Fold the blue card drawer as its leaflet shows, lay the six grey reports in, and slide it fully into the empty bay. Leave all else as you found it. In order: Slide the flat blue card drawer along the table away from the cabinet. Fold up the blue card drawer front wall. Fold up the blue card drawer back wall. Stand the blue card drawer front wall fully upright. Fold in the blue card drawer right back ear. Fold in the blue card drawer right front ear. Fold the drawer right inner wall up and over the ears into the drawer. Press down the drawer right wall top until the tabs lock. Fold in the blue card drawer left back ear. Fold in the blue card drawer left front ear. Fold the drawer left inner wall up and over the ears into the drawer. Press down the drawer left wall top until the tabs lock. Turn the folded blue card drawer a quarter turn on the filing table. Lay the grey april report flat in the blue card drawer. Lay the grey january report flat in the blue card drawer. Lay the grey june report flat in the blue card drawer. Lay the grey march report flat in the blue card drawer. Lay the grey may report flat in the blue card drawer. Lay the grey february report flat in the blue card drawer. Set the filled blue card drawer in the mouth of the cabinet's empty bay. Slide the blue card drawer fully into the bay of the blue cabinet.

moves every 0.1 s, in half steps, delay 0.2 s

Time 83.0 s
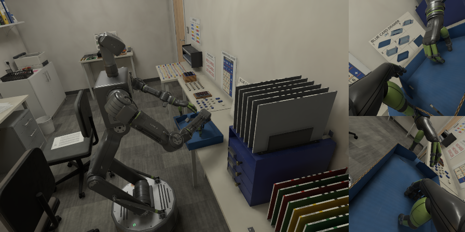C530 R525704533501600500485500599049t513516624i521579625m504580625r487580621l473582610e485656452 L512693578539591490411541522096t515513623i521394624m504394625r488393621l472396602e411643635

Ri499501500 L510498442501482498500
Rt502503501 L497502442501482498500
Rm499501501 L482504445500482500500
L475502453500484500500
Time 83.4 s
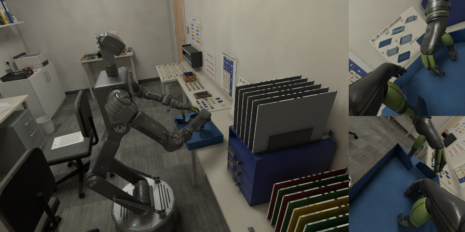C530 R526704533501600500484500599049t513516624i521580625m505580625r487580621l473582610e486656452 L516693567541591496409541509096t515512623i521394624m504394625r488393621l472396602e417656624

Rt501502501 L484500472500490500500
hold
Rt502501500
Ri501500500
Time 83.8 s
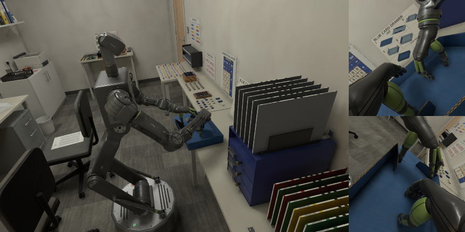C530 R526704533501600500484500599049t514516625i520580625m504580626r487580621l473582610e486656453 L512694559541591500409541500096t515512623i521394624m504394625r488393621l472396602e416665614

Rt502500500 Lt500501500
Rm499502500
L501502498
Rt502500500 L503502500
hold
